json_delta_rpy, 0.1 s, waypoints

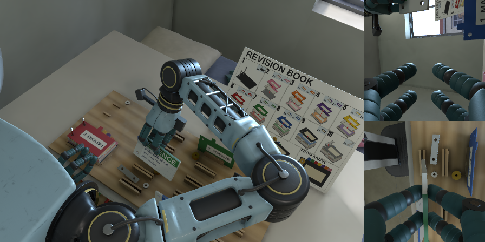R 371 -131 197, -25 13 -96, 96 -11 -27, 0, tips 19 -7 130, 19 8 131, -19 8 130, -19 -6 131. L 298 33 117, 88 -29 39, 40 1 -91, 17, tips 18 16 131, 19 -17 131, -19 -17 131, -19 16 131. Base. Camera -67 -373 897, 60 24 -77, 47 -88 9

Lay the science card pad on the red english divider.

{"right": {"position": {"x": -1.0, "y": 102.0, "z": 6.5}, "rotation": {"roll": 8.6, "pitch": 16.5, "yaw": -2.0}, "thumb": {"thumb_x": 0.0, "thumb_y": 21.4, "thumb_z": -13.4}, "index": {"index_x": 0.0, "index_y": -34.6, "index_z": -25.3}, "middle": {"middle_x": 0.0, "middle_y": -32.7, "middle_z": -24.0}, "ring": {"ring_x": 0.0, "ring_y": 34.3, "ring_z": -26.0}}, "left": {"position": {"x": -8.8, "y": 12.8, "z": 15.4}, "rotation": {"roll": 2.5, "pitch": -16.0, "yaw": -7.0}, "grip": 0.16, "thumb": {"thumb_x": 0.0, "thumb_y": 0.8, "thumb_z": -0.4}, "index": {"index_x": 0.0, "index_y": -0.3, "index_z": 0.5}, "middle": {"middle_x": 0.0, "middle_y": -0.3, "middle_z": -0.4}, "ring": {"ring_x": 0.0, "ring_y": -0.1, "ring_z": 0.0}}, "base": {"forward": -0.2, "left": 0.0, "turn_left": 0.0}}
